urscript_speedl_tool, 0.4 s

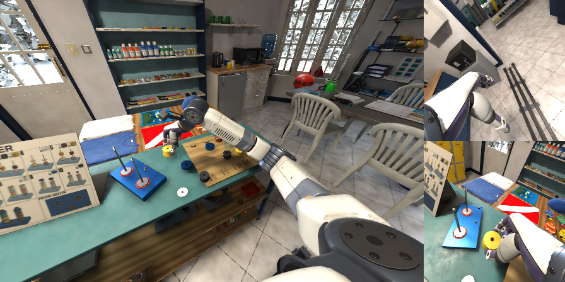R -180 378 451, -26 93 -25, -65 2 76, 26, tips 15 18 124, 15 73 125, 6 45 62, -10 43 56, -22 42 51. L -668 252 -388, 0 100 0, 82 0 58, 96, tips 15 12 123, 21 -106 124, 4 -106 125, -13 -107 122, -28 -104 102. Base. Head -28 37. Camera 556, 0 60 80, 100 0 0

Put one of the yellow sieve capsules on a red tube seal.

speedl(in_tool([0.234, 0.059, -0.008, 0.02, 0.01, 0.01]), a=5) # right
rq_move(227) # right
set_thumb([0.000, 0.000, 0.000]) # right
set_index([0.000, 0.000, 0.000]) # right
set_middle([0.000, 0.000, 0.000]) # right
set_ring([0.000, 0.000, 0.000]) # right
set_little([0.000, 0.000, 0.000]) # right
speedl(in_tool([0.000, 0.000, 0.000, 0.00, 0.00, 0.00]), a=5) # left
rq_move(0) # left
set_thumb([0.000, 0.000, 0.000]) # left
set_index([0.000, 0.000, 0.000]) # left
set_middle([0.000, 0.000, 0.000]) # left
set_ring([0.000, 0.000, 0.000]) # left
set_little([0.000, 0.000, 0.000]) # left
set_base([0.000, 0.000, 0.000])
set_head([0.00, 0.00])
